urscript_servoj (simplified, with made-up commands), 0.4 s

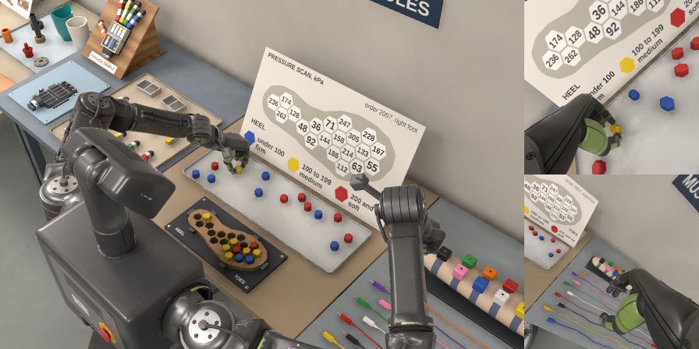R joints 109 73 -79 112 -90 93 -139, 423 -332 359, -18 3 -98, 98 -2 -18, 38, tips 15 21 124, 24 73 125, 6 73 125, -10 40 66, -21 39 59. L joints 83 50 -115 76 68 -26 38, 593 332 26, -1 -1 -100, -99 12 0, 10, tips 15 -29 124, 15 -64 125, 7 -43 74, -10 -40 66, -22 -39 60. Torso joints 468. Base. Camera -285 -708 1373, 48 51 -71, 70 -71 -4
right: servoj([1.9009, 1.2691, -1.3868, 1.9460, -1.5788, 1.6310, -2.4338])
right: rq_move(155)
right: set_thumb([0.015, 0.021, 0.124])
right: set_index([0.024, 0.073, 0.125])
right: set_middle([0.006, 0.073, 0.125])
right: set_ring([-0.010, 0.040, 0.066])
right: set_little([-0.021, 0.039, 0.059])
left: servoj([1.4510, 0.8774, -2.0140, 1.3224, 1.1899, -0.4517, 0.6670])
left: rq_move(229)
left: set_thumb([0.015, -0.029, 0.124])
left: set_index([0.015, -0.064, 0.125])
left: set_middle([0.007, -0.043, 0.074])
left: set_ring([-0.010, -0.040, 0.066])
left: set_little([-0.022, -0.039, 0.060])
set_torso([0.468])
set_base([0.000, 0.000, 0.0000])

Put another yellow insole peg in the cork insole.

right: set_index([0.023, 0.074, 0.125])
right: set_ring([-0.010, 0.040, 0.065])
left: servoj([1.4591, 0.8822, -2.0121, 1.3303, 1.1941, -0.4603, 0.6630])
left: rq_move(255)
left: set_thumb([0.015, -0.032, 0.124])
left: set_index([0.016, -0.059, 0.125])
left: set_middle([0.007, -0.043, 0.073])
left: set_ring([-0.010, -0.040, 0.065])
left: set_little([-0.021, -0.039, 0.059])
set_base([0.000, 0.000, -0.0002])
